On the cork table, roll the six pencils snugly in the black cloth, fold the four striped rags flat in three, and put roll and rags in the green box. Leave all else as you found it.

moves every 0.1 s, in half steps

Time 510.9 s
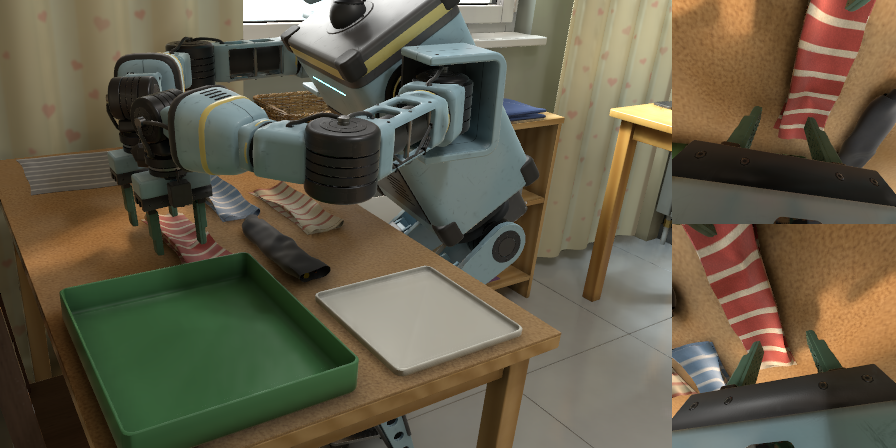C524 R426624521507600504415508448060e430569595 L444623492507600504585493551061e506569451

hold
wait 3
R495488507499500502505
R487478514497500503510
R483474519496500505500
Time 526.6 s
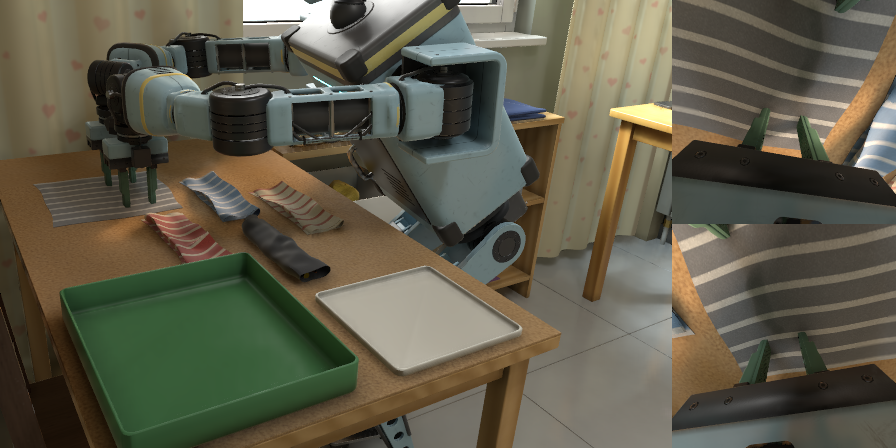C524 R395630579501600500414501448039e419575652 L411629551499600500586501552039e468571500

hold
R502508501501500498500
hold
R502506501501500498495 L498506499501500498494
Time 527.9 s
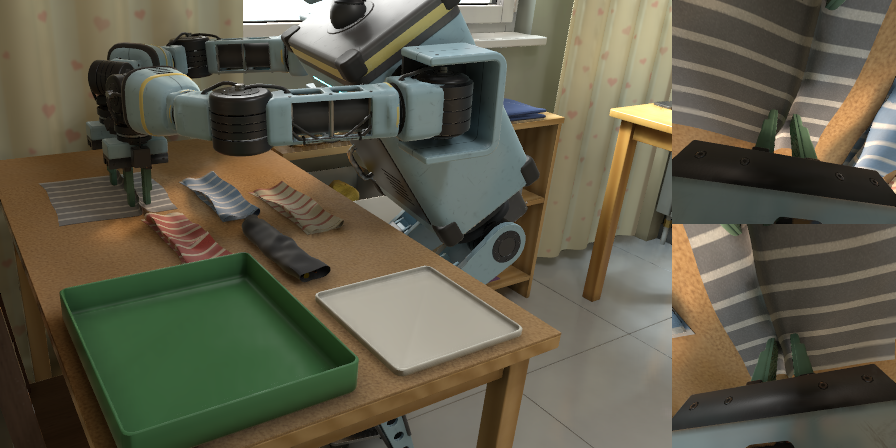C524 R395630579501600500414501448019e419575653 L411629551499600500586501552019e468571500

hold
R502506501
R502506501500500500494 L500506500501500498495
hold
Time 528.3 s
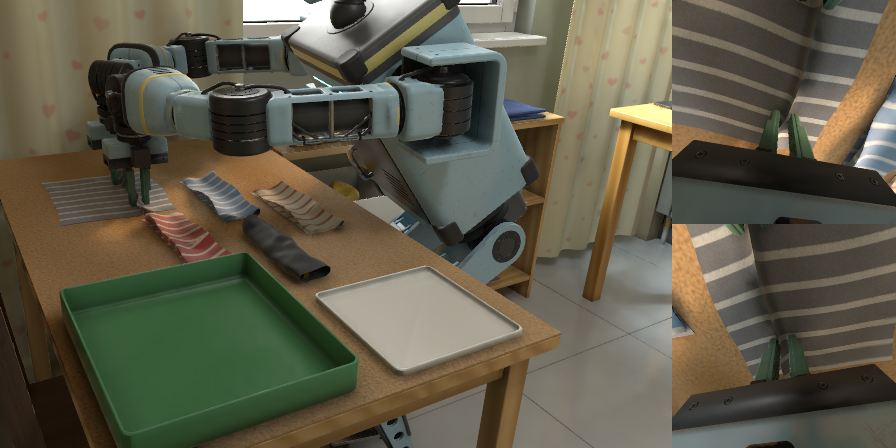C524 R395630579500600500414500448013e419575653 L411629551500600500586500552014e468571500

L500506500500500500497
hold
R499508502501500498493 L500506500500500500494
R500506500501500498493 L500504500500500500494
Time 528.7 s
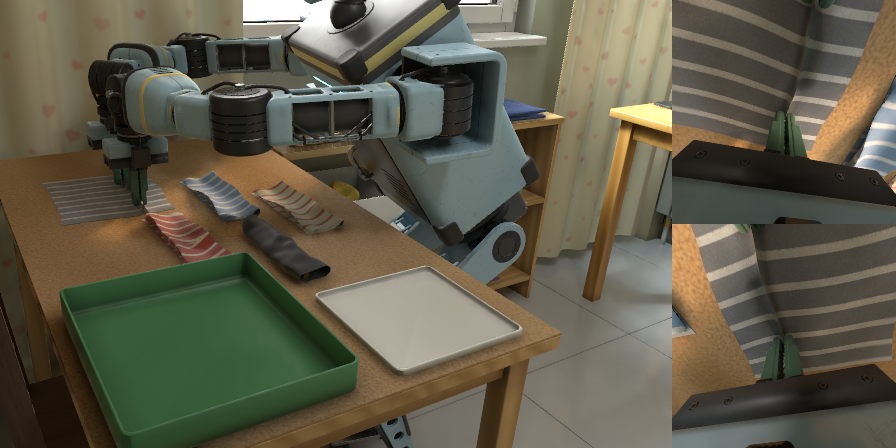C524 R395630579501600500415501448004e419575653 L411629551499600500586501552003e468571500

hold
L500506500
hold
hold
hold
R498508499
hold
R498506499
L500508500
hold
hold
L500506500
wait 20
L500508500
hold
L500506500
hold
hold
hold
hold
hold
hold
hold
hold
hold
L500508500
hold
L500506500
hold
hold
hold
hold
hold
hold
hold
L499506497
R498504499 L499504497
R498502499 L498502499
R498498499 L498498499
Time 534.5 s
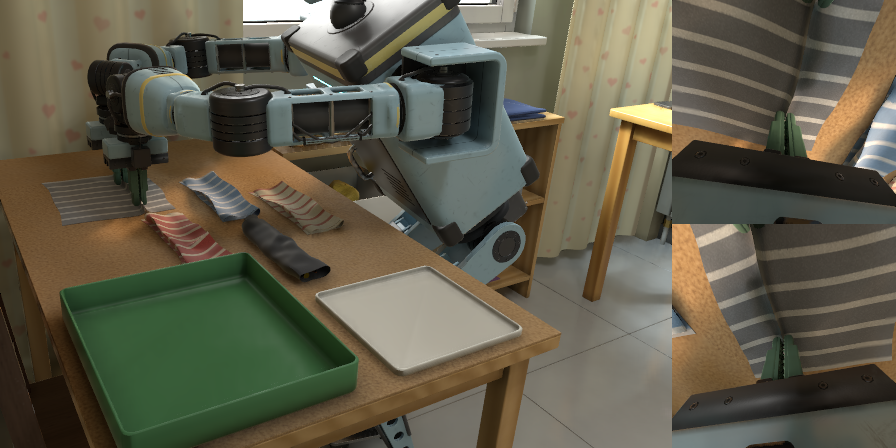C524 R395630579501600500414501448004e419575652 L411629551499600500586501552003e468571500

R498492499500500500495 L499492497
R498486499 L499486497
R500480500 L500480500
R500476500 L500476500
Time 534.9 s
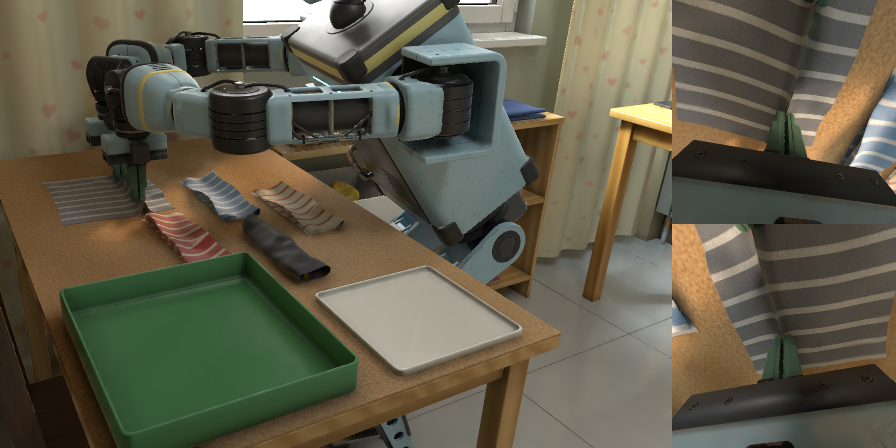C524 R394628579501600500414501448002e419574652 L410627551499600500586500552003e468570499

R498474499 L500474500
R500472500 L498474499
R502472501 L500472500
R504472502 L504472502
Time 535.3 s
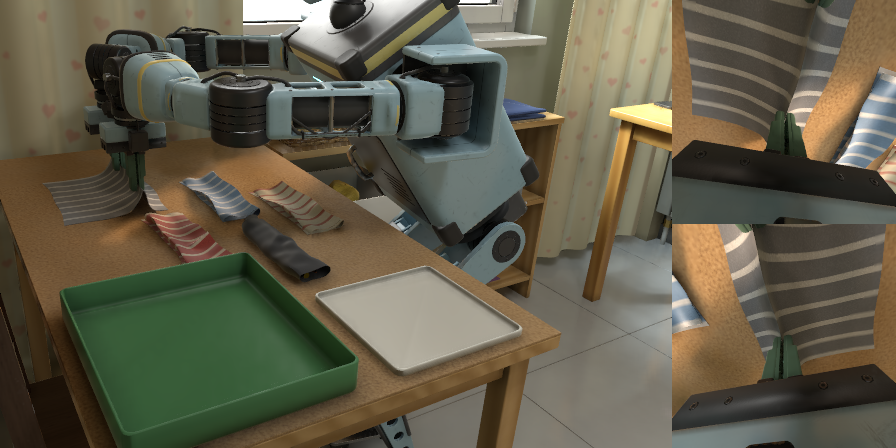C524 R394622579501600500414501448002e418571652 L410621551499600500586501552003e468567500

R505472504 L505472502
R505472504 L507472503
R507476505 L509474504
R510480507 L511478505
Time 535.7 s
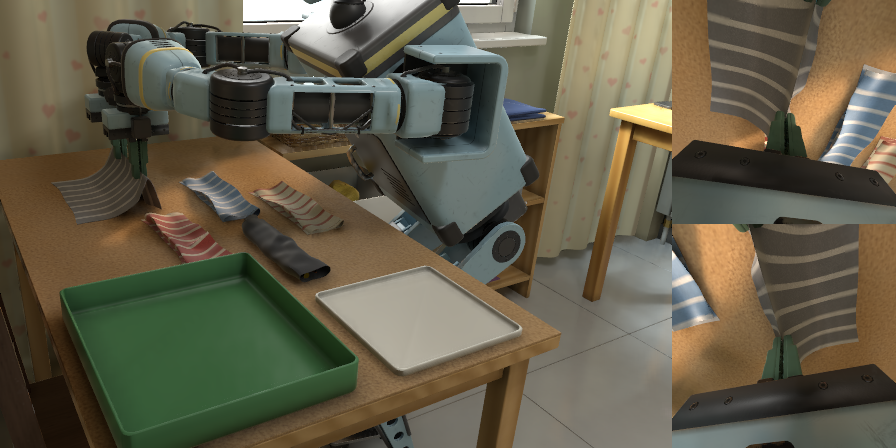C524 R396615580501600500414501448002e418569653 L412614551499600500586501552003e468564499

R512484507 L512484507
R514488508 L514490508
R516490509 L516492509499500497500e503488497
R517492512 L519492511
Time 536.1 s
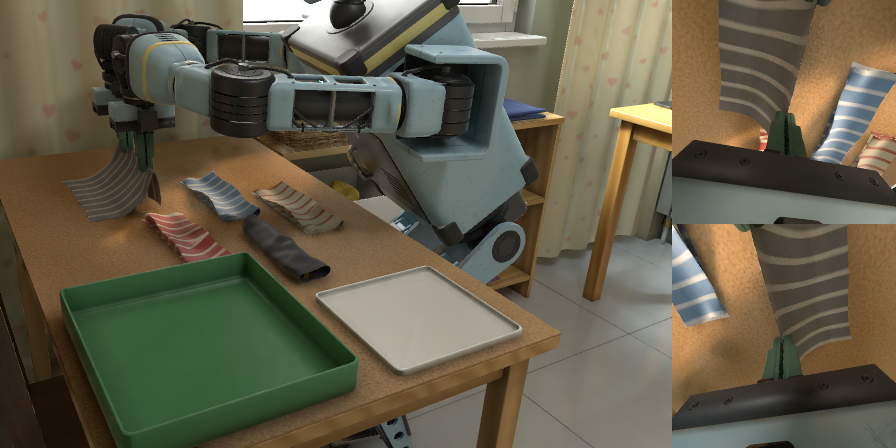C524 R399612581501600500414501448002e419568655 L415612553500600500586500552003e468563498

R519494512 L519494512
R519498512 L518498510500500500500
R518500510 L516498509
R516500509 L516500509
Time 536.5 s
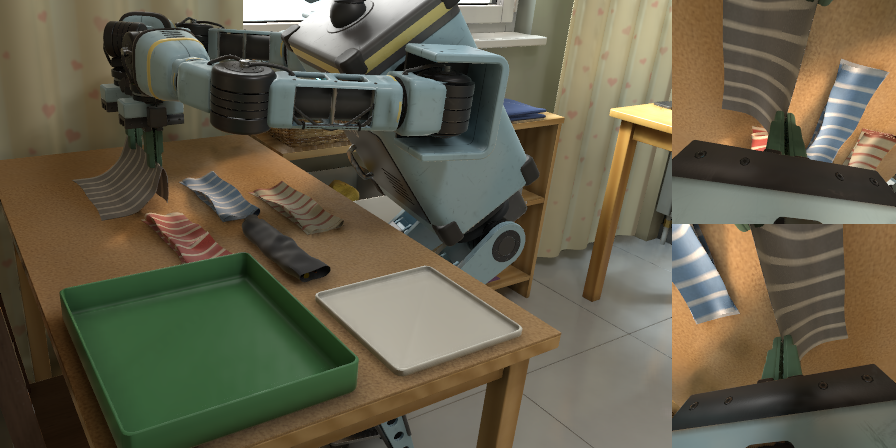C524 R403612584501600500414501448002e420568658 L419611556500600500586500552003e469562498

R515500511 L516500509
R516500509 L516500509
R514502508e502494510 L514502508
R510502507 L512502507
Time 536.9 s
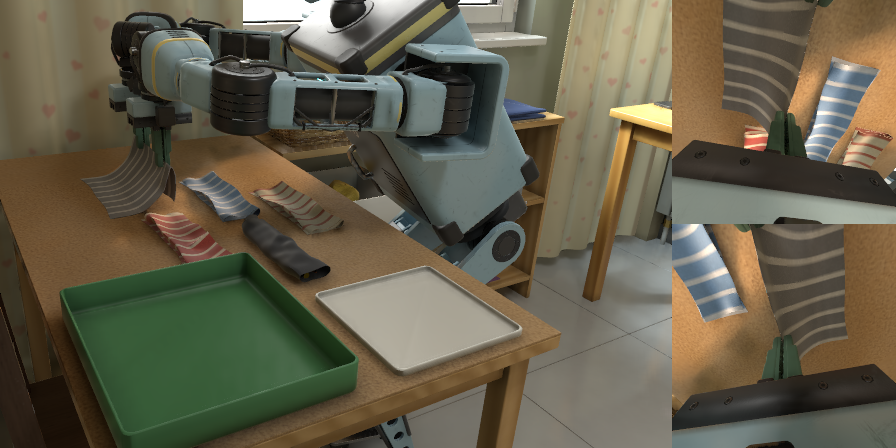C524 R406612586501600500414501448002e420568661 L422611558500600500586500552003e469562497

R508500506 L508500506
L505500502
R502500501
hold
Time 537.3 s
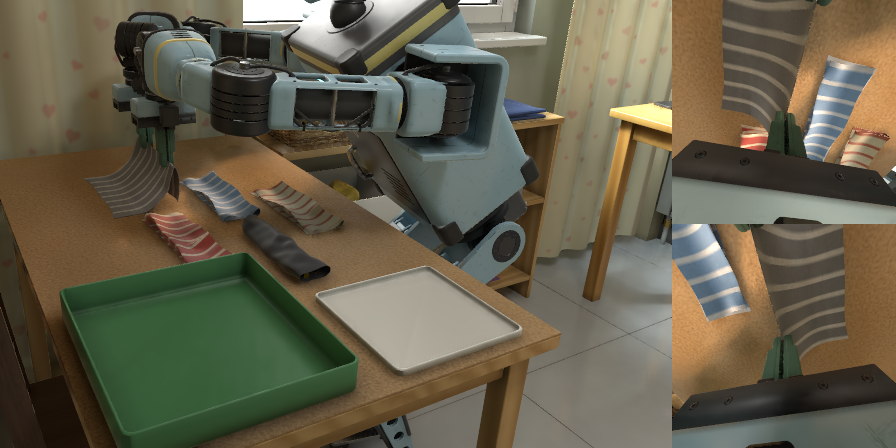C524 R407612587501600500414501448002e420567662 L423611558500600500586500552003e469562497

R500500500499500502500 L500500500
hold
hold
hold
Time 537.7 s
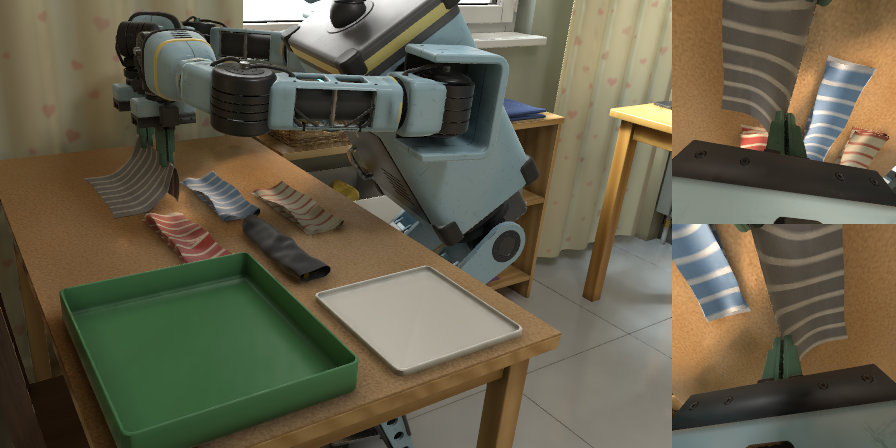C524 R407612586500600500414500448002e421567662 L423611558500600500586500552003e469562497

hold
hold
R493502497 L493502495
R484504491 L486502492
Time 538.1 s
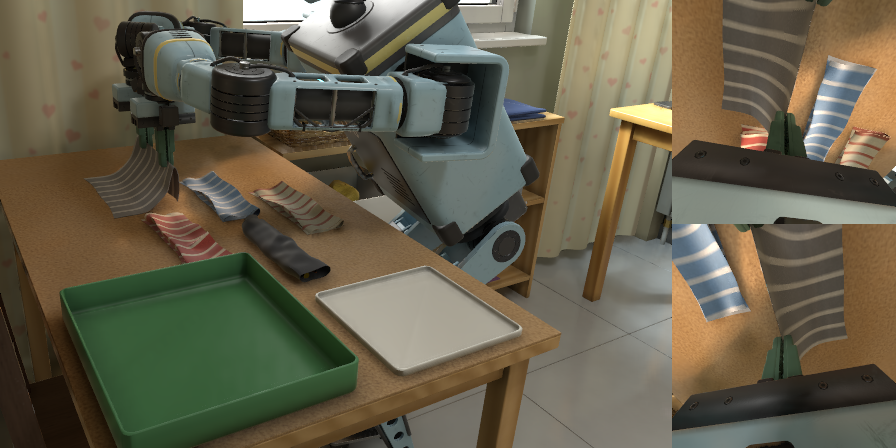C524 R407612586500600500414500448002e420567662 L423611558500600500586500552003e469562497

R481506488 L482504490
R481504489 L481504488
R481504489 L481504488
R480504487 L482506490
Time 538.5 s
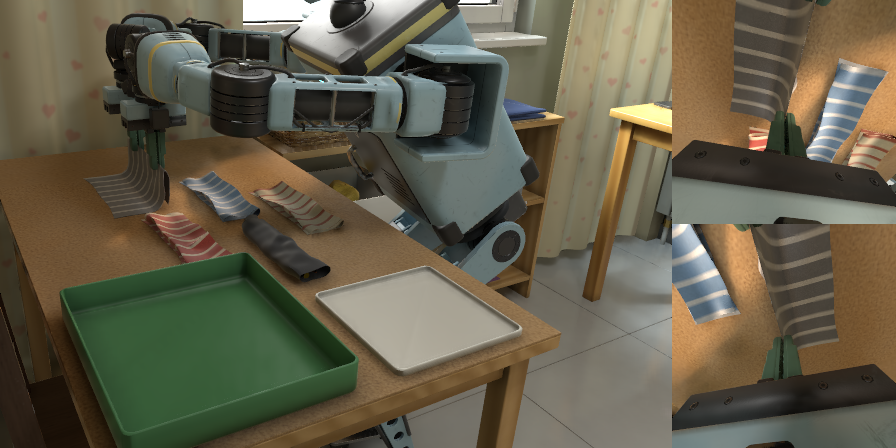C524 R402613584501600500414500448002e420568659 L419612556500600500586500552003e469563498

R479506489501500498500 L482506490501500498500
R481506489502500496500 L481506488502500496500
R481506488502500495500 L480506487502500495500
R480506487505500493500 L479506489502500495500
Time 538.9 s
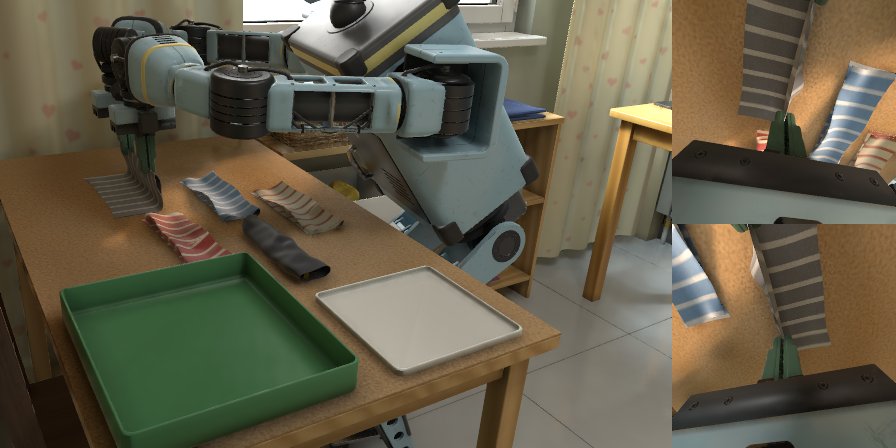C524 R398614581503600501415503448002e419569654 L415613553503600501585497552003e468564499

R481508489505500493500 L479508489505500493500
R481508489505500493500 L481508489505500493500
R482510490505500493500 L482508490503500493500
R483510488503500493500 L484510491503500493500
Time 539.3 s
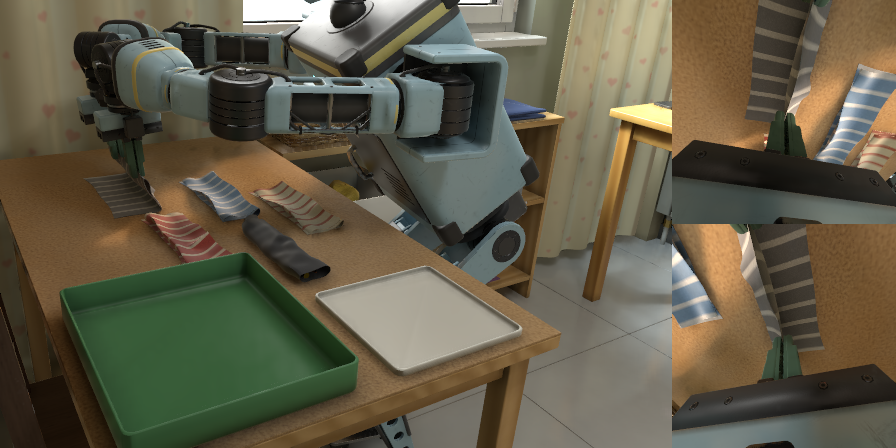C524 R394616578509600505415510449002e418569648 L410615551508600504585491552003e467566503

R484512491503500493500 L485512489504500495500
R484514491505500493500 L486514492504500495500
R486514492504500495500 L486514492503498493500
R486516492504500495500 L486514492503500493500
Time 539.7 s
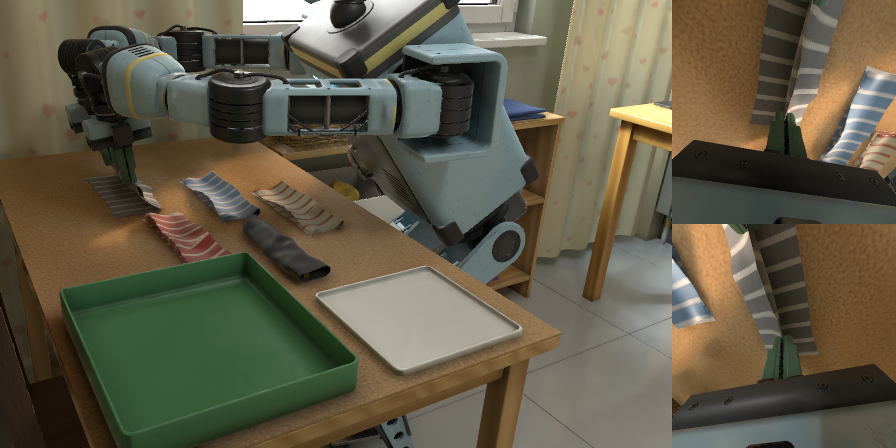C524 R391619577514599508416516449002e417570642 L407618549513599507584485552003e466568506

R486518492503500493500 L485516494504500495500
R486520492503500493500 L486520492504500495500
R488520493504500495500 L488520493502500495500
R490518493504500495500 L490520493502500495500
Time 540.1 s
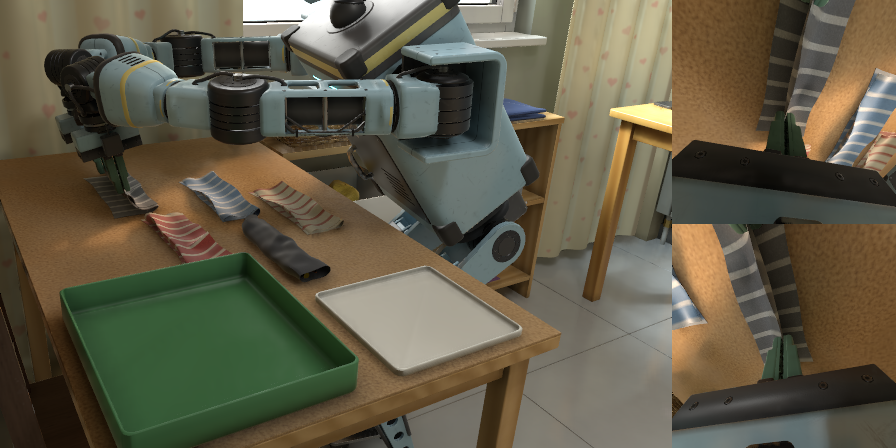C524 R388623575518598511416521450002e418572635 L404622547517598510584480551003e465570511

R493516495 L493518497502500496500
R495516496502500496500 L495514496502500496500
R496514498 L498512499
R498510499 L498510499
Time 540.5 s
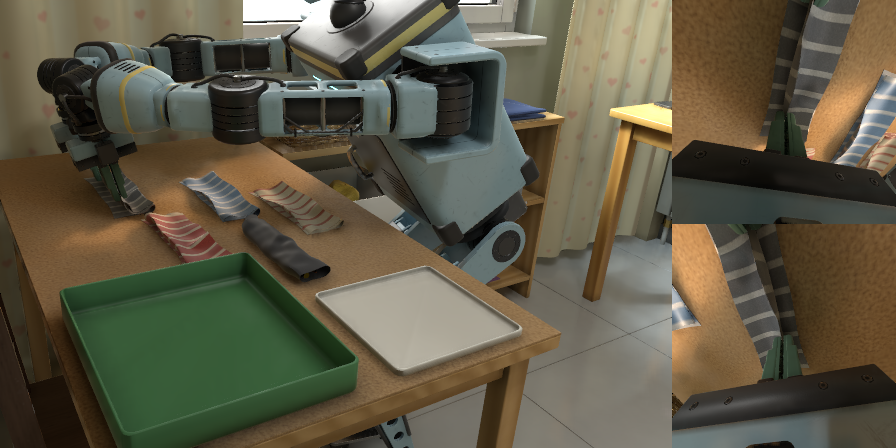C524 R386626574521597512417524450002e418573632 L403625546520597511583477551003e465571516

L498504499500500500500
hold
L500500500
hold
hold
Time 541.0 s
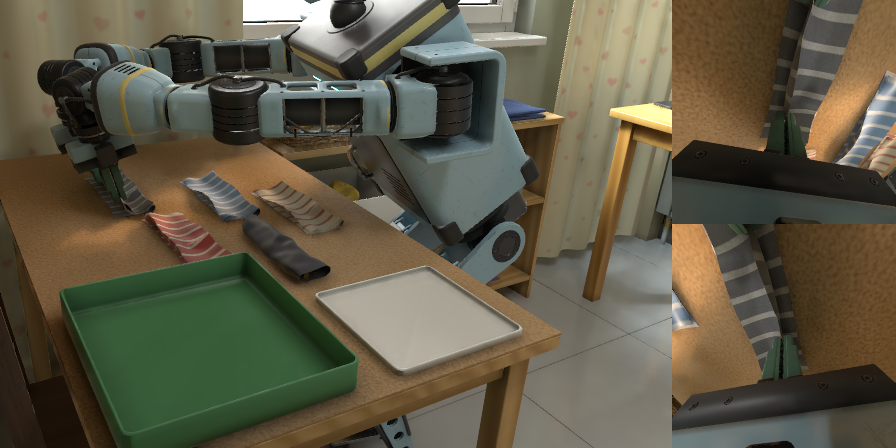C524 R386627574521597512417524450002e418574632 L403626546520597511583477551003e465571516

R500498500499500502510 L500498500499500502506
R500496500 L500496500498500504510
R500494500498500504500e498488510 L500494500498500504500
R500496500498500505507e498490514 L500496500498500504506
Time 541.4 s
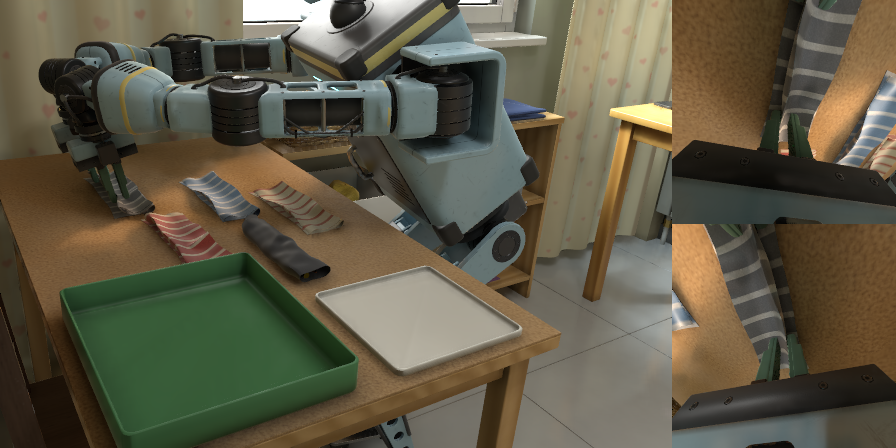C524 R386626574519597511417522449012e418572633 L403625546518598510583479551013e465571514

R497496501498500505500 L498498499498500505500e502492486
R498498499496500505506 L498498499495500507507
R497500497495500507500 L497498497495500507500
R496500498495500507507 L496500498498500505507
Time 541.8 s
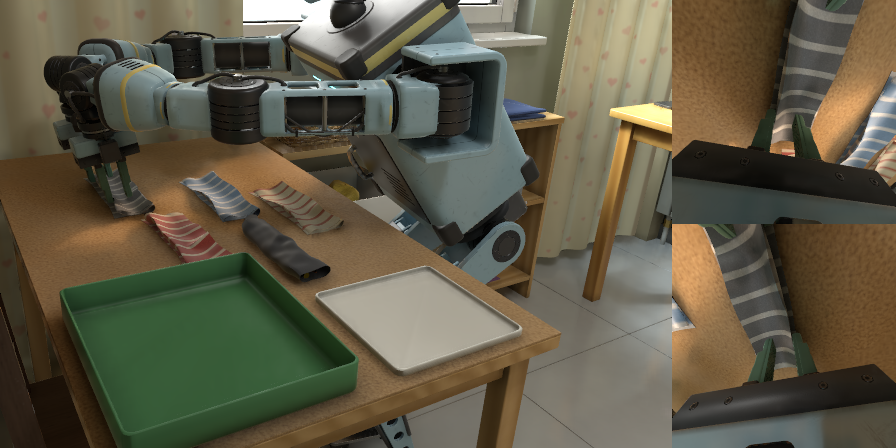C524 R386626574515599508416517449025e418572635 L403624546514599507584484551026e466570511

R495498498498500505500 L495498498498500505500
R495498498498500505508 L495498498497500507508
R493498495495500507500 L493498495495500507500
R493498497495502507510 L493498495496500505509
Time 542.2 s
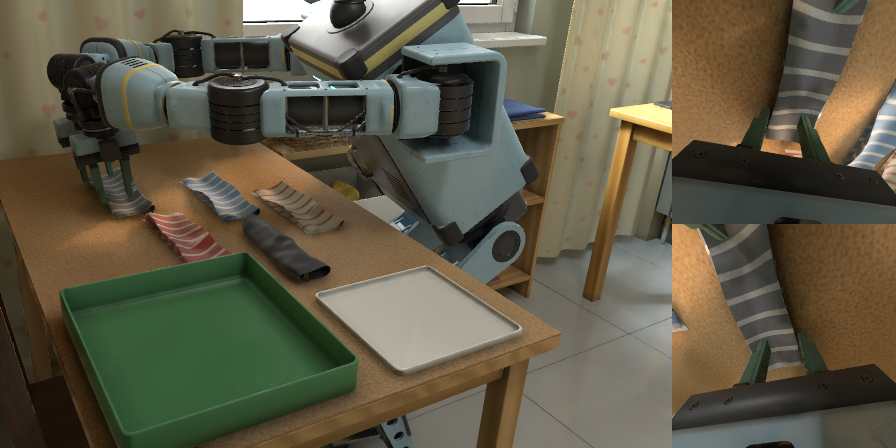C524 R385625573511599506415513449040e418572637 L402624545510599506585489552041e466569509

R493498497498500505500 L493498497498500505500
R493496497498500505507 L493498497498500505508
R493494495498500505500 L493496495498500505500
R493496495497500503503 L493496497498500504503
